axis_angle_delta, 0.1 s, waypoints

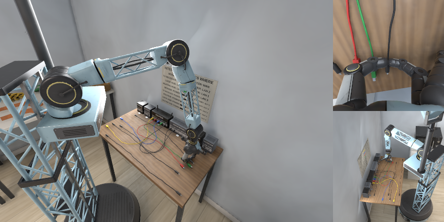R 690 -1 6, 3 1 -100, 93 38 4, 0, tips 0 -13 158, 30 123 158, 0 9 160, -30 123 159. Base. Camera 322 -640 881, 22 81 -55, 97 -23 5

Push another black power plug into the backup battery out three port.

position: 0.0 0.0 0.2; thumb: 0.0 0.4 -0.2; index: 0.0 -1.1 0.8; middle: 0.0 -0.8 -0.4; ring: 0.0 -1.1 0.8
base: 0.0 0.0 0.0
